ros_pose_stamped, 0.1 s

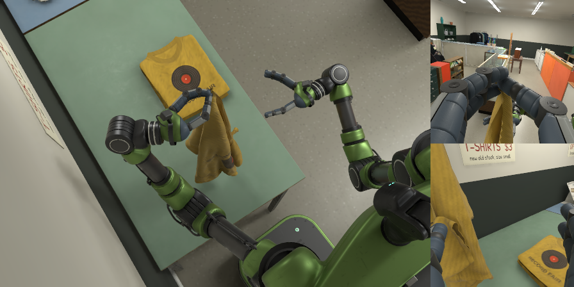R 559 -141 1270, 61 79 0, 79 -61 0, 126, tips 0 -75 146, 12 74 147, -12 74 147. L 546 112 1630, 9 -99 9, -100 -9 0, 0, tips 0 3 144, 12 -2 145, -12 -7 147. Base. Camera 155 356 2715, 24 -16 -96, -59 -81 -1
right_pose: {position: {x: 0.5594, y: -0.1412, z: 1.2696}, orientation: {x: -0.635, y: -0.311, z: -0.636, w: 0.309}}
right_gripper: {position: 0.1261}
right_thumb: {thumb_x: 0.0000, thumb_y: -0.0749, thumb_z: 0.1456}
right_index: {index_x: 0.0115, index_y: 0.0737, index_z: 0.1467}
right_middle: {middle_x: -0.0115, middle_y: 0.0737, middle_z: 0.1467}
left_pose: {position: {x: 0.5464, y: 0.1123, z: 1.6298}, orientation: {x: 0.501, y: -0.454, z: 0.544, w: 0.497}}
left_gripper: {position: 0.0000}
left_thumb: {thumb_x: 0.0000, thumb_y: 0.0031, thumb_z: 0.1442}
left_index: {index_x: 0.0115, index_y: -0.0017, index_z: 0.1452}
left_middle: {middle_x: -0.0115, middle_y: -0.0067, middle_z: 0.1471}
base: {forward: 0.0000, left: 0.0000, turn_left: 0.000}

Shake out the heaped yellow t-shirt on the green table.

right_pose: {position: {x: 0.5537, y: -0.1375, z: 1.2539}, orientation: {x: -0.639, y: -0.303, z: -0.637, w: 0.307}}
right_thumb: {thumb_x: 0.0000, thumb_y: -0.0748, thumb_z: 0.1456}
left_pose: {position: {x: 0.5596, y: 0.0956, z: 1.6254}, orientation: {x: 0.544, y: -0.439, z: 0.550, w: 0.457}}
left_gripper: {position: 0.0005}
left_thumb: {thumb_x: 0.0000, thumb_y: -0.0177, thumb_z: 0.1315}
left_index: {index_x: 0.0115, index_y: 0.0129, index_z: 0.1372}
left_middle: {middle_x: -0.0115, middle_y: 0.0126, middle_z: 0.1366}
